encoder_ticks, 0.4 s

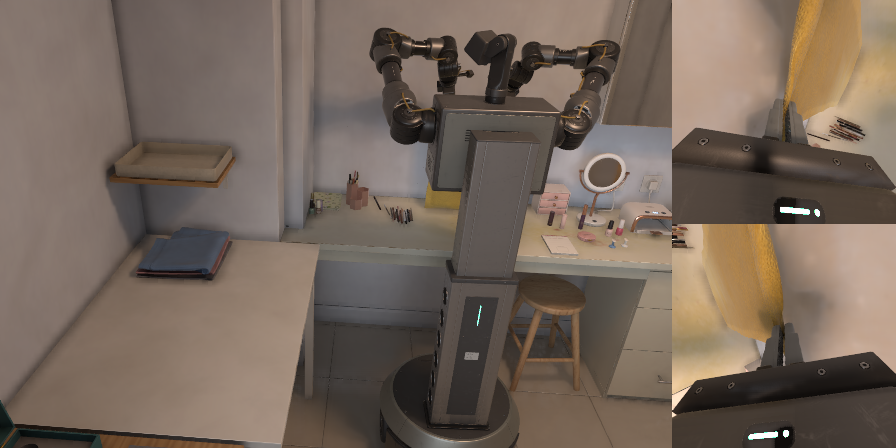R joints 122 32 -103 115 -65 -12 80, 606 -160 506, 65 19 -74, 76 -2 65, 5. L joints 120 14 -98 104 -69 -12 86, 606 32 515, 63 -22 -74, -76 2 -65, 6. Torso joints 839. Base. Camera -1608 466 1062, 89 1 -46, 2 -100 3
3441,2418,873,3351,1303,1910,2957,5,3419,2213,929,3236,1267,1917,3027,6,839,0,0,2048

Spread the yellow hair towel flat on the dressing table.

3419,2419,870,3397,1291,1924,3005,7,3407,2215,921,3290,1264,1943,3086,7,839,0,0,2048
